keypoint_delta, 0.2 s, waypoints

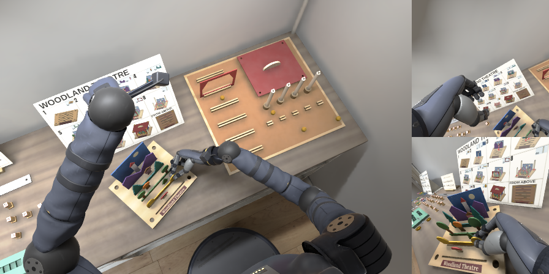R -112 1023 223, -55 56 -62, -68 13 72, 0, tips 15 39 125, 24 50 126, 6 54 125, -10 43 56, -22 41 51. L -201 637 300, 0 100 0, 56 0 -83, 30, tips 15 -24 124, 21 -69 126, 4 -69 125, -12 -70 122, -27 -72 109. Base. Camera 1083, 0 94 33, 100 0 0

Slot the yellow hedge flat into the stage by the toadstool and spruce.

R501500500503500497497501504t505524490i498493497m500493496r500500500l500500500 L500500500498500503503500496t500500500i500500500m500500500r500500500l500500500 B500500500
